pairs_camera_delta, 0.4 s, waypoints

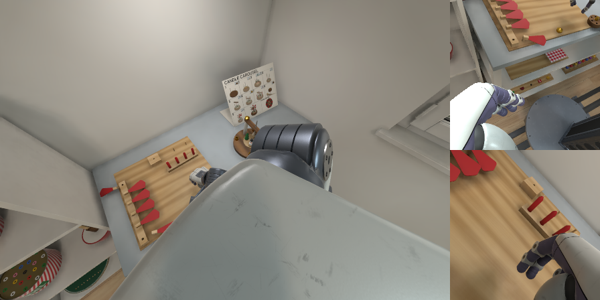R -115 166 700, 0 57 82, -77 -53 37, 40, tips 15 19 125, 23 74 125, 6 75 125, -10 40 66, -21 39 60. L -262 542 249, 68 42 61, 41 47 -78, 96, tips 15 12 123, 21 -106 124, 4 -106 125, -13 -107 122, -28 -104 102. Base. Head -58 55. Camera 1522, 0 -57 -82

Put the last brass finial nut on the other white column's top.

R: position x=-52 y=+79 z=-29 rotation rx=-0.1 ry=-10.3 rz=-14.8 grip=+1 thumb thumb_x=+0 thumb_y=+0 thumb_z=+0 index index_x=+0 index_y=+0 index_z=+1 middle middle_x=+0 middle_y=+0 middle_z=+0 ring ring_x=+0 ring_y=+0 ring_z=+0 little little_x=+0 little_y=+0 little_z=+0 | L: position x=+0 y=+0 z=+0 | base forward=+0 left=+0 turn_left=+0.0 | head pan=+0.1 tilt=+0.0
